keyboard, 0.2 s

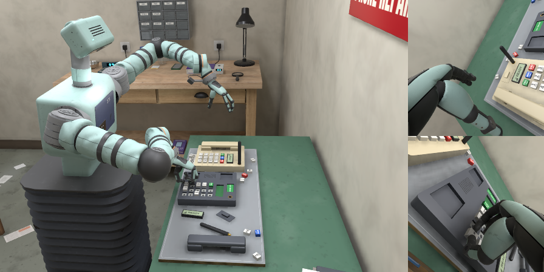R -86 711 1090, -2 99 -15, 99 0 -11, 5, tips 15 26 91, 15 49 91, 6 37 56. L 47 540 1396, 0 100 0, -86 0 50, 81, tips 13 10 103, 18 -89 104, 3 -90 105. Base. Camera 756, -1 43 90, 100 3 0

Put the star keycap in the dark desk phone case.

R> x1 thumb 0 -3 1 index 0 3 3 middle 0 0 -1
